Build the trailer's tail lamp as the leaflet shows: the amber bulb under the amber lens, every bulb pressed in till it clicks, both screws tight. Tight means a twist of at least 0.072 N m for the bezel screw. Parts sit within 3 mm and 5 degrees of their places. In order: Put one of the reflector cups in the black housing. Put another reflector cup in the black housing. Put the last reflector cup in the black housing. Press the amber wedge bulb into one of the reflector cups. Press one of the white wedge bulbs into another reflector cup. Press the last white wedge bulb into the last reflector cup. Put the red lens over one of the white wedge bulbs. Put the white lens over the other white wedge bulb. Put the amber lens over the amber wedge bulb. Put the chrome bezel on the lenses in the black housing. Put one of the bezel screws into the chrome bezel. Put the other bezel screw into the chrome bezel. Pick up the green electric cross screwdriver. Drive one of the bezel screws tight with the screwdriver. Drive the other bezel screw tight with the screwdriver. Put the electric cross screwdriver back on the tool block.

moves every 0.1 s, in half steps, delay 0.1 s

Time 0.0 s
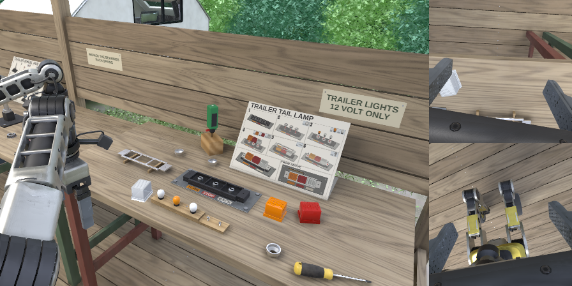C526 R430606379500600500575500434110e445572312 L384611473500600500425500566110e327583437

hold
R500496500 L500496500
R500486500e500486500 L500486500e500486500
R500472500e500472500 L500472500e500472500
R500460500e500460500 L500460500e500460500
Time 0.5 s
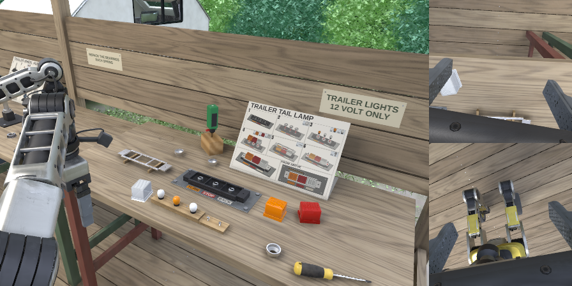C526 R430603379500600500575500434110e445569312 L384608473500600500425500566110e327580437

R500452500e498456501 L500452500e503456498
R500448500e498456501 L500448500e506456499
R500454500e498458501 L500454500e503458501
R500458500e500458500 L500460500e500458500
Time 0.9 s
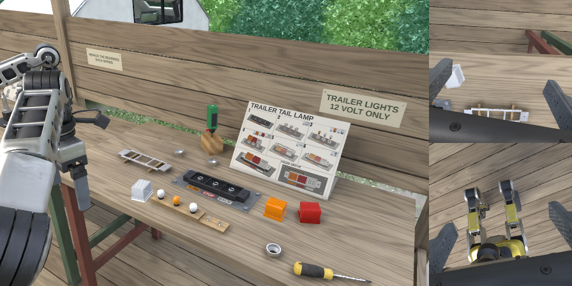C526 R430592379500600500575500434110e445560312 L384597473500600500425500566110e328570437

R500460500e500458500 L500460500e500458500
R500458500e500458500 L500458500e500458500
R500458500e500458500 L500458500e500458500
R500460500e502458499 L500460500e498458501
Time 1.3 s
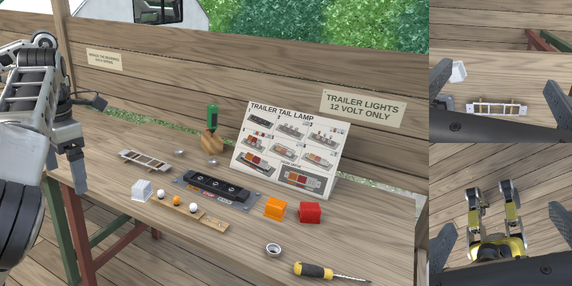C526 R430583379500600500575500434110e445551312 L384589473500600500425500566110e328561437

R500460500e502458499 L500458500e498458501
R500456500e500458500 L500456500e500458500
R500458500e500458500 L500458500e500458500
R500460500e500458500 L500460500e500458500
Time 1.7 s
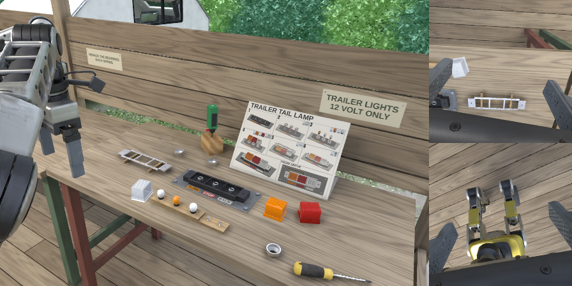C526 R430574379500600500575500434110e445542312 L384580473500600500425500566110e328552437

R500466500e502460499 L500466500e497460502
R500478500e503466498 L500478500e492466503
R500492500
hold
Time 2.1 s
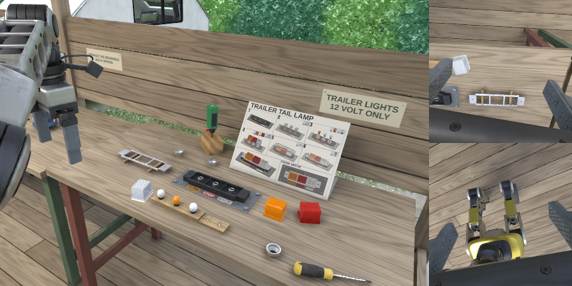C526 R430569379500600500575500434110e445535312 L384575473500600500425500566110e327546437

hold
hold
L500498500
B504500504
B514500513
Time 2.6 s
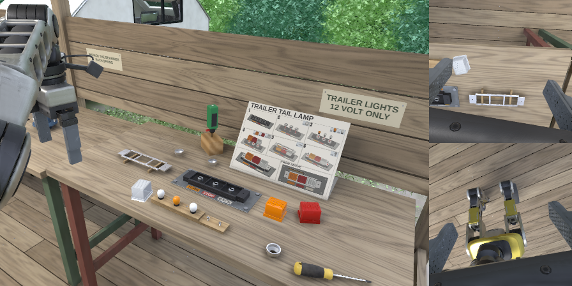C526 R430569379500600500575500434110e446536312 L384575473500600500425500566110e327546437

B529501525
L501502506 B542501536
B553502545
R500500504 B559503551
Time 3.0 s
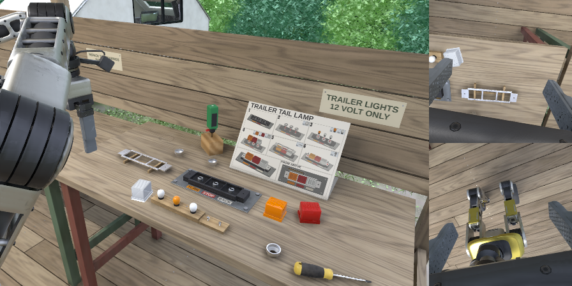C526 R434569395500600500580500440110e458536334 L381575485500600500420500560110e327546447

L498500501 B561503554
B560503553
B555502548
B546502540
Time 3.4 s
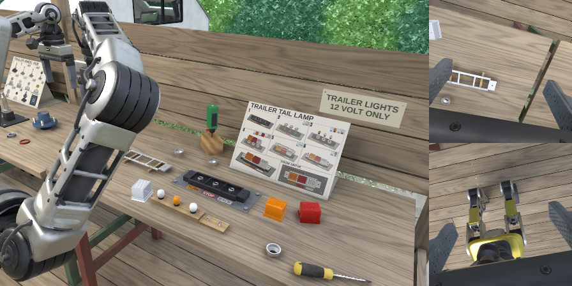C526 R440569428500600500589500454110e472536371 L373575509500600500411500546110e326546462

B534501530
L500498496 B521501519
B509500506
R501498494 L502498496 B505500491
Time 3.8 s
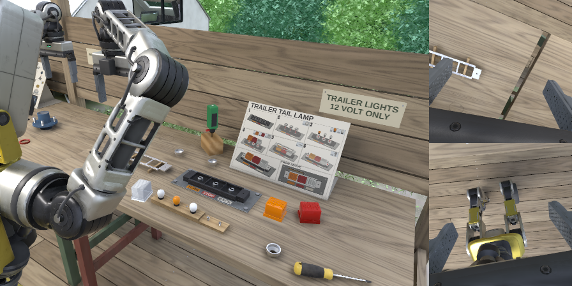C526 R441569445500600500592500461110e477536386 L368575520500600500408500539110e325546468

B510500477
L506500501 B519499463
B528499451
R503502501 B534498441
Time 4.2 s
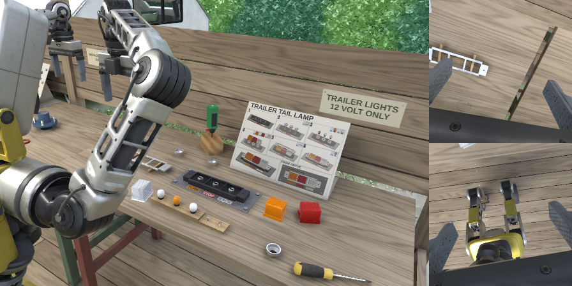C526 R448569445500600500589500453110e480536383 L381575525500600500411500547110e338546479

B538498433
R502500499 L503500501 B540497427
B541497425
B541497425
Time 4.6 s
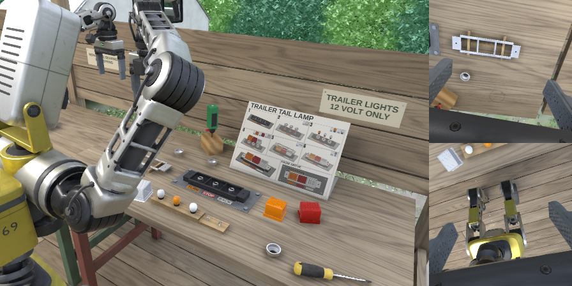C526 R467569444500600500577500437110e486536377 L419575537500600500423500563110e368546501

B539498428
B535498434
B530498444
B525499454
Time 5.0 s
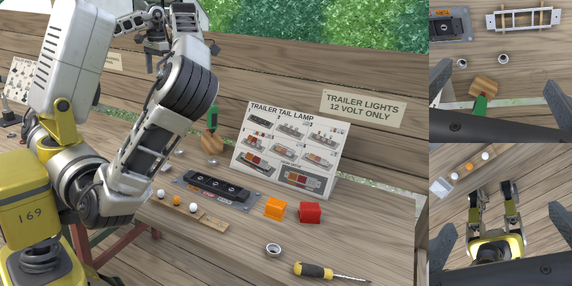C526 R486569440500600500563500422110e491536370 L458575540500600500437500578110e399546515

L497498499 B518499467
L496500500 B511500480
hold
R497498502 L496498500
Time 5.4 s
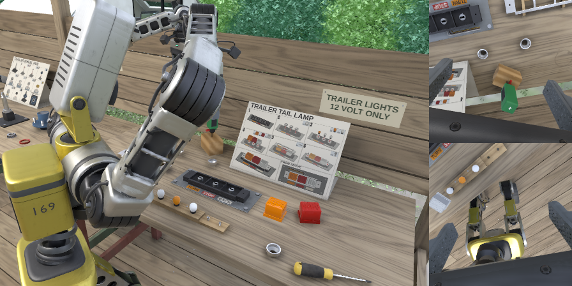C526 R494569436500600500556500417110e492536367 L474575539500600500444500583110e410546519

hold
hold
hold
hold
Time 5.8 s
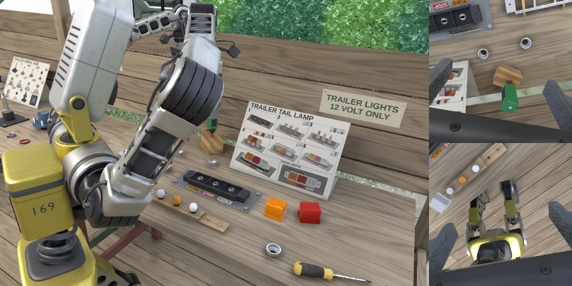C526 R494569437500600500556500417110e492536368 L473574539500600500444500583110e409546519

hold
R511518495500506500460
R524540492500514500460
R538562488500522500460
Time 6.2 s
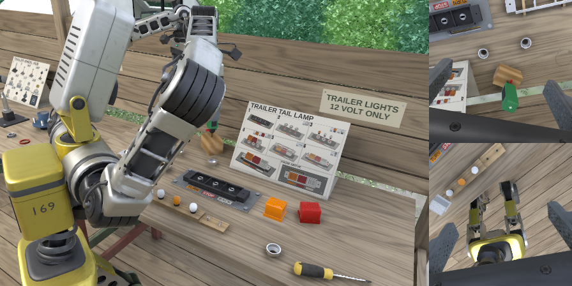C526 R496573436500600500552500414077e493537366 L473574539500600500444500583110e409546519

R547576485500528500487e536532475
R550584483500530500500e541538475
R552586481500530500500
R552586481500532500500e540544477
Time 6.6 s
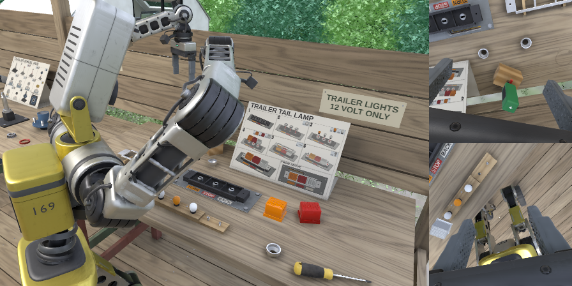C526 R506590433500600500532500405064e501544361 L473575539500600500444500583110e409546519

R551586484500532500500e539546480
R553586483500530500500e531540481
R552586481500530500500e530542484
R550586483502532499500e533550484
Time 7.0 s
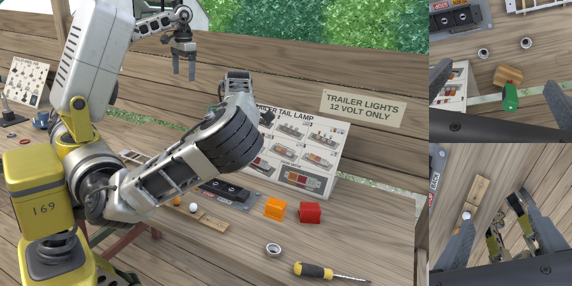C526 R517609429499600500510500400064e508554357 L473574539500600500444500583110e409546519

R553586483502532499500e529548486
R552586481499530498500e530554488
R552586481499530498500e529554489
R551586484500530500500e527558490
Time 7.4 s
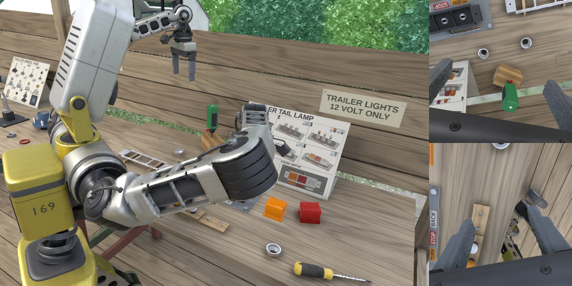C526 R529628425500600500486500401064e515565355 L473574539500600500444500583110e409546519

R553586483500532500500e522552493
R553586483500532500500e520554494
R550584483502530499500e518552498
R550582483502530499500
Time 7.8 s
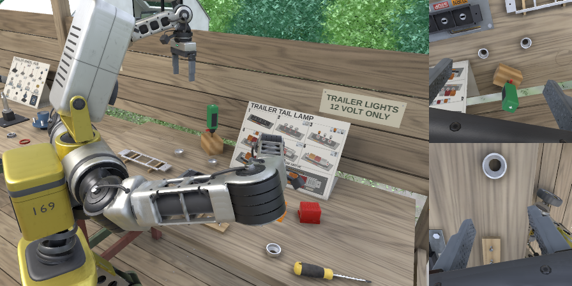C526 R540646422499600500464500407064e520576354 L473575539500600500444500583110e409546519

R547578485499528498500e513544501
R536562487499522498500e511540503
R525544491500516500500e506530499
R514520496e503512501
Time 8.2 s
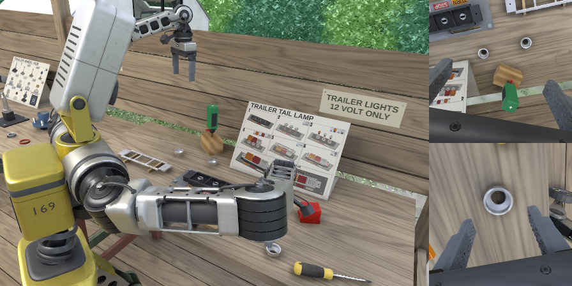C526 R548660419500600500449500414064e522585355 L473574539500600500444500583110e409546519

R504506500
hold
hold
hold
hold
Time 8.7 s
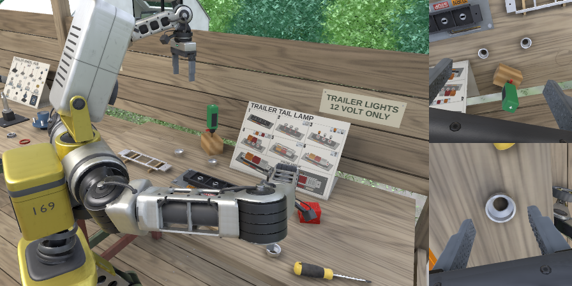C526 R548660419500600500448500415064e522585355 L473575539500600500444500583110e409546519

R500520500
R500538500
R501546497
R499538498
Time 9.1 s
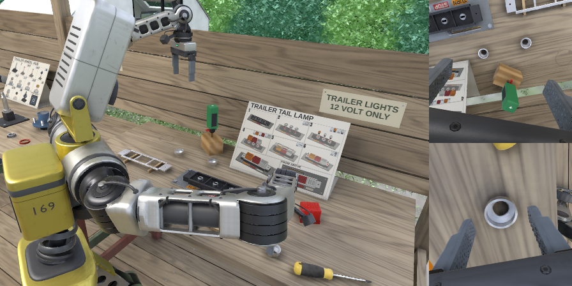C526 R548667419500600500448500414064e523587356 L473575539500600500444500583110e409546519

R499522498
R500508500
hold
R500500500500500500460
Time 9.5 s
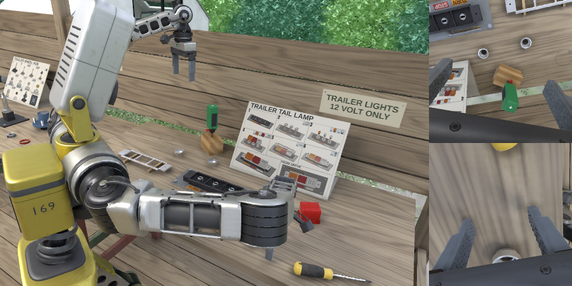C526 R548670418500600500448500414064e523588356 L473574539500600500444500583110e409546519

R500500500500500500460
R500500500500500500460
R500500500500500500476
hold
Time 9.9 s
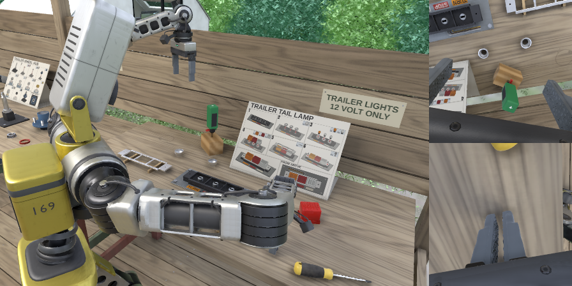C526 R548670418500600500448500414000e523588356 L473574539500600500444500583110e409546519

hold
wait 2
R498478501500500500540
R493460507500500500540
R470456524502500499540
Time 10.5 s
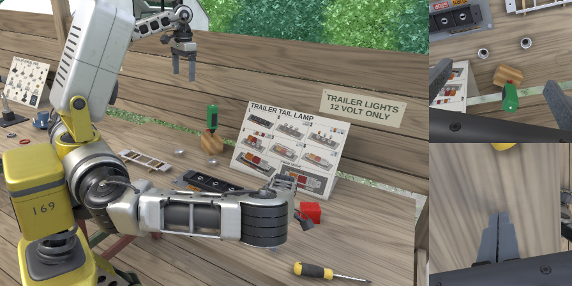C526 R548666419500600500448500414031e523587356 L473574539500600500444500583110e409546519

R446468541500500500533
R433482551e505478535
R431492552
R444496542
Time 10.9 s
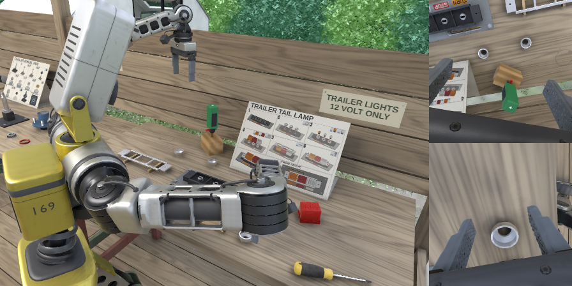C526 R533661430500600500448500414064e523583361 L473575539500600500444500583110e409546519

R461498532
R479500516
hold
hold
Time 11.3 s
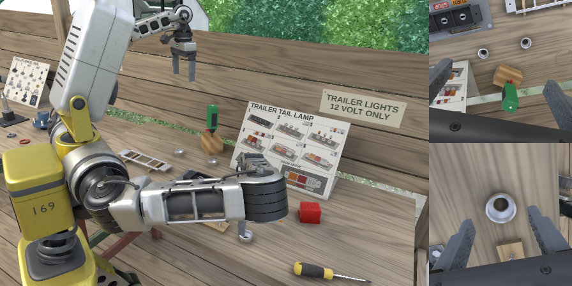C526 R529661433500600500448500414064e524582365 L473574539500600500444500583110e409546519

hold
R500520500
R500538500
R499544498
R500538500
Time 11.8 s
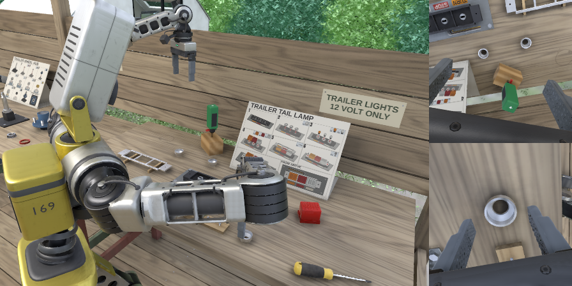C526 R529666433500600500448500414064e525585366 L473575539500600500444500583110e409546519

R500522500
R500508500
hold
R499500498500500500460
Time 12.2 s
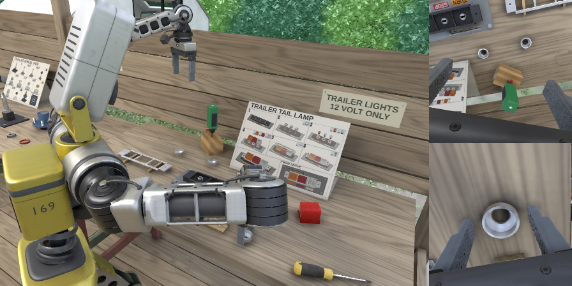C526 R529670433500600500448500414064e525587366 L473574539500600500444500583110e409546519

R500498500500500500460
R500498500500500500460
R500500500500500500490
R500500500500500500490
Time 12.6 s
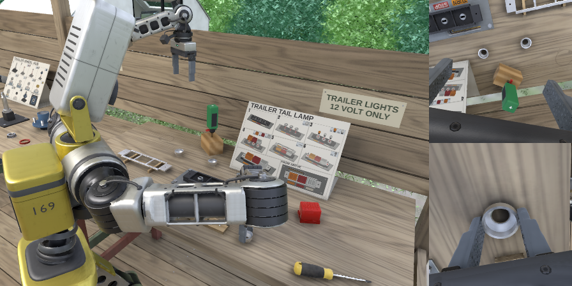C526 R529670433500600500448500414041e525586366 L473575539500600500444500583110e409546519

R500500500500500500490
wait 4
R499478503
R498456508
R496444531e497470521
R493448556
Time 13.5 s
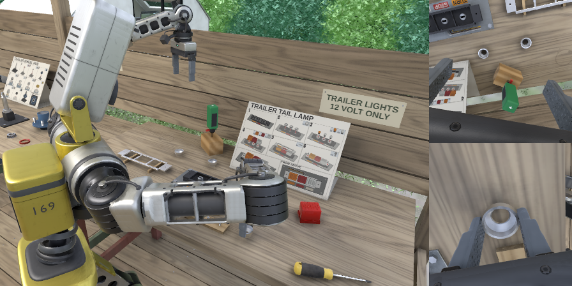C526 R529662435500600500448500414041e524583367 L473574539500600500444500583110e409546519

R490462582
R487482596
R487492600
R487494600
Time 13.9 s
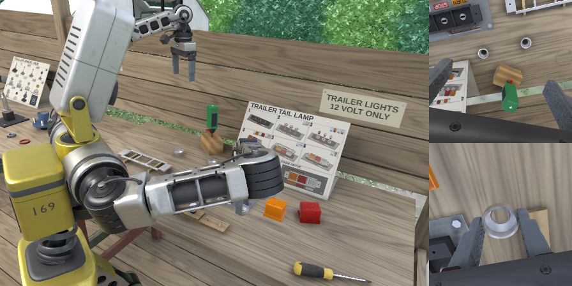C526 R526657454500600499448499414041e524581386 L473574539500600500444500583110e409546519

R486494601
R486494601
R487494600e468508596
R486494598
